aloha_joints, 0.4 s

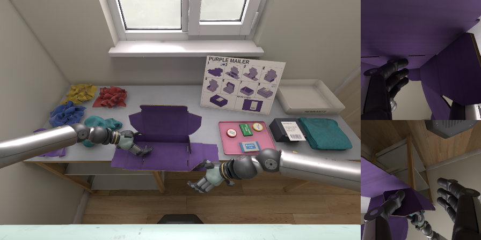R joints 44 59 -88 124 -29 -17 -35, 345 -72 800, 13 63 -76, -95 29 8, 67, tips 0 -43 145, 23 42 146, 0 42 146, -23 42 146. L joints 56 57 -94 88 -21 28 -59, 509 161 798, 14 -82 -56, 99 8 14, 54, tips 0 38 145, 23 -34 144, 0 -33 147, -23 -33 147. Torso joints 761. Base. Head 0 52. Camera 124 -2 1481, 62 0 -79, 0 -100 0
[0.970, 0.988, -1.648, 1.535, -0.369, 0.497, -1.033, 0.43, 0.000, 0.038, 0.145, 0.023, -0.034, 0.144, 0.000, -0.033, 0.147, -0.023, -0.033, 0.147, 0.761, 1.038, -1.542, 2.158, -0.503, -0.301, -0.616, 0.53, 0.000, -0.043, 0.145, 0.023, 0.042, 0.146, 0.000, 0.042, 0.146, -0.023, 0.042, 0.146, 0.761, 0.000, 0.000, 0.000, -0.001, 0.908]

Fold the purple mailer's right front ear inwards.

[0.950, 0.979, -1.656, 1.515, -0.343, 0.486, -1.063, 0.41, 0.000, 0.037, 0.145, 0.023, -0.035, 0.147, 0.000, -0.033, 0.147, -0.023, -0.033, 0.147, 0.874, 0.872, -1.525, 2.019, -0.683, -0.181, -0.650, 0.55, 0.000, -0.045, 0.145, 0.023, 0.042, 0.146, 0.000, 0.042, 0.146, -0.023, 0.042, 0.146, 0.760, 0.000, 0.000, 0.000, -0.003, 0.906]
